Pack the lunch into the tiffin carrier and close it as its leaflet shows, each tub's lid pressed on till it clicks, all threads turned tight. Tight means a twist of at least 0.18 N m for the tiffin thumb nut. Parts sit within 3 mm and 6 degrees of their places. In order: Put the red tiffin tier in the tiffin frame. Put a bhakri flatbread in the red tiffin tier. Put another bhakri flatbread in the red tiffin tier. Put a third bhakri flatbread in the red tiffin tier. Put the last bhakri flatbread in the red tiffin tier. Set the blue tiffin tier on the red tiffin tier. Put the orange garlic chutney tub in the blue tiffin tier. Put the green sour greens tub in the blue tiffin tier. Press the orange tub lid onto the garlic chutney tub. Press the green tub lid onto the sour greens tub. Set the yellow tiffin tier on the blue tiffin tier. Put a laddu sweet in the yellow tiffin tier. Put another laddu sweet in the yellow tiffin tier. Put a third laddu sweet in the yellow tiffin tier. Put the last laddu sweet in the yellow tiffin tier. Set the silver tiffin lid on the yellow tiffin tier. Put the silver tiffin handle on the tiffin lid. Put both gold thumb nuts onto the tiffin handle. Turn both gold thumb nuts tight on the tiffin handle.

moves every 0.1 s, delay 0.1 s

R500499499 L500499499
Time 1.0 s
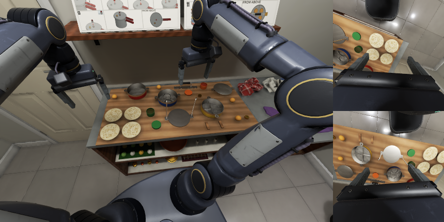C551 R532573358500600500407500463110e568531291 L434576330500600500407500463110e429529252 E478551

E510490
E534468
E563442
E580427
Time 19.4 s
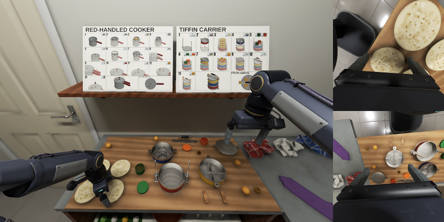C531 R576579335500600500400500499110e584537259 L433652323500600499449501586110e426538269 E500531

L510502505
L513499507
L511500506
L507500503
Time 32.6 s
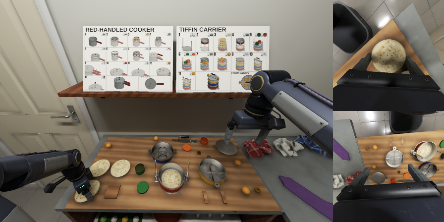C531 R576579335500600500400500499110e584537259 L407653326500600500428500570095e423540272 E500531

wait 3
L500488499
L501478499
L505474499
L511478498
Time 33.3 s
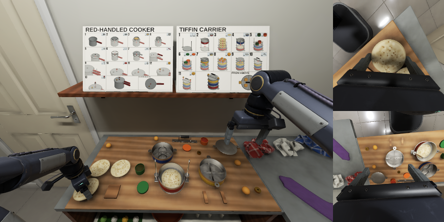C531 R576579335500600500400500499110e584537259 L408646326500600500428500570095e424539267 E500531

L524483496
L538488494
L548491493
L552493493
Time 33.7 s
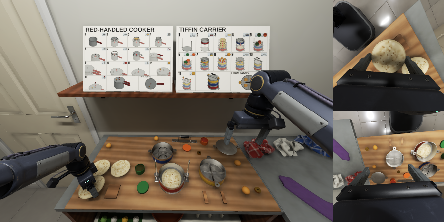C531 R576579335500600500400500499110e584537259 L423641324500600500428500570095e425537260 E500531

L553494494
L554494496
L555494498500501499500
L554493499
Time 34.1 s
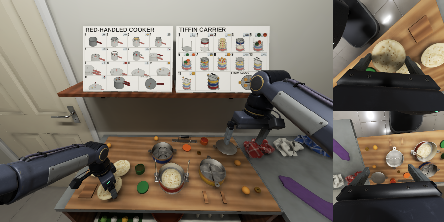C531 R576579335500600500400500499110e584537259 L445638323500600500429500570095e427537260 E500531

L555492499
L553490499
L554489498
L554489497
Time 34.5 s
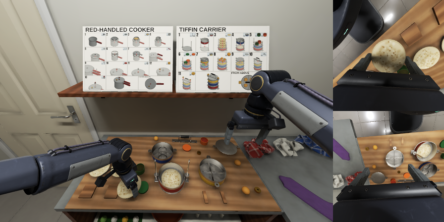C531 R576579335500600500400500499110e584537259 L468635323500600500429500570095e431536266 E500531

L553489496
L552490497
L553490500e528500519
L552492505
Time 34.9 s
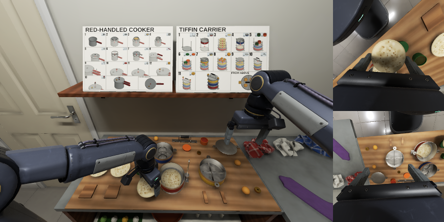C531 R576579335500600500400500499110e584537259 L490630323500600500429500570095e440536274 E500531

L548496512
L540502521
L529510531
L518516536
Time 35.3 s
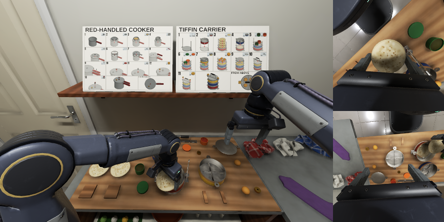C531 R575579335500600500400500499110e584537259 L508631331500600499429500570095e453539286 E500531

L508519530
L502517520
L499510510
L499502503
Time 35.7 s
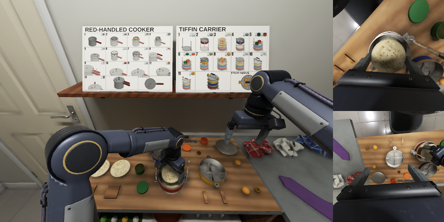C531 R575580335500600500400500499110e584537258 L510638341500600499429500570095e458544294 E500531

hold
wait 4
L498499498
L498499498500501500500
hold
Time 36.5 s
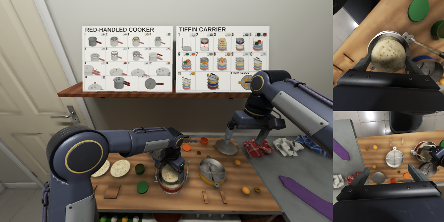C531 R575579335500600500400500499110e584537259 L510638341500600500429500570095e458544294 E500531

hold
L499504500
L499509501
L499517500
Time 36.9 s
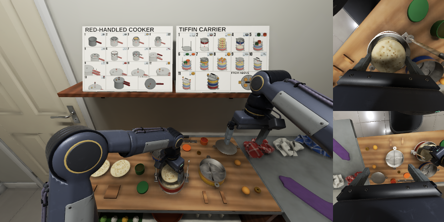C531 R575579335500600500400500499110e584537259 L509639341500600500430500571095e458544294 E500531

L499522499
L499521499
L499514499
L499506499
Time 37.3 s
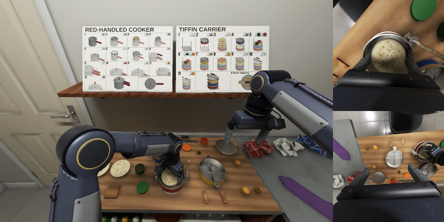C531 R575580335500600500400500499110e584537258 L509648341500600499430500571095e461546298 E500531

hold
hold
L500499499501499500510
hold
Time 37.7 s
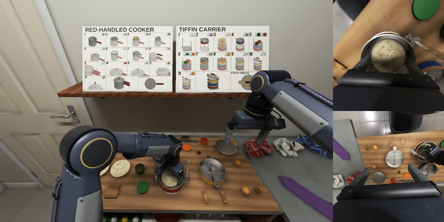C531 R575579335500600500400500499110e584537258 L509649341500600500429500571095e461546298 E500531

L499500499500500500500
hold
hold
hold
L499488499
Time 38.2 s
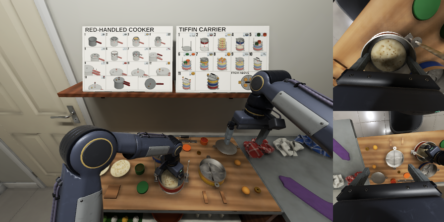C531 R575579335500600500400500499110e584537259 L509649341500600500429500571105e461546298 E500531

L500476499
L500466500
L498463500
L490467498
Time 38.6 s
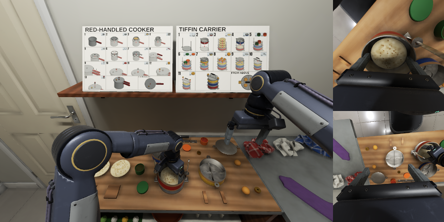C531 R575579335500600500400500499110e584537258 L509639341500600500429500571105e458543293 E500531

L479475497500500500505
L464483497
L453487497
L447492499500499500500
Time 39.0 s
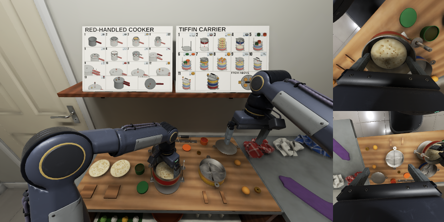C531 R575580335500600500400500499110e584537258 L499629340500600500429500571105e448540286 E500531

L447498501
L447506506
L449512509
L451518514
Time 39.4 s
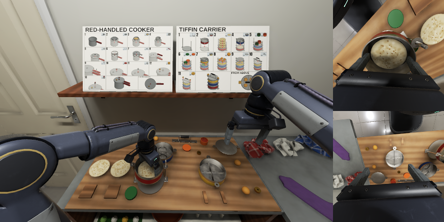C531 R576579335500600500400500499110e584537259 L477630342501600500429501570107e438539281 E500531

L453521517
L456521521
L457519524
L457519527
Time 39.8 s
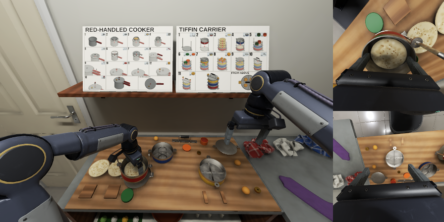C531 R576579335500600500400500499110e584537259 L460638348501600499429501570105e435541285 E500531

L454522526
L452529528502500504500
L462531521
L476520516
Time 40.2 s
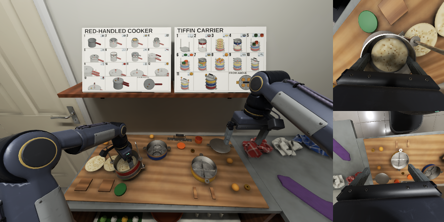C531 R575580335500600500400500499110e583537260 L447642357504600498427504569104e430546293 E500531

R499500502 L498501502500500500500
hold
hold
hold
